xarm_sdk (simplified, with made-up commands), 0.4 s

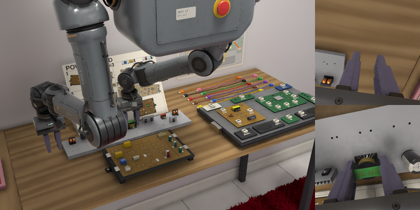R 456 -23 20, 0 0 -100, 0 100 0, 40. L 330 321 93, 0 0 -100, -1 100 0, 25. Base. Camera -787 451 840, 79 -38 -49, -45 -89 -2
right.set_servo_cartesian([455.5, -22.8, 20.0, 179.8, 0.0, -179.9])
right.set_gripper_position(361)
left.set_servo_cartesian([329.8, 320.8, 93.1, 179.9, 0.2, -179.7])
left.set_gripper_position(230)
base.move(0.0, 0.0, 0.0)

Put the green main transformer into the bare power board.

right.set_servo_cartesian([455.5, -22.8, 27.0, 179.8, 0.0, -180.0])
right.set_gripper_position(0)
left.set_servo_cartesian([330.0, 320.8, 93.3, 179.9, 0.2, -179.7])
base.move(-0.2, 0.0, 0.0)
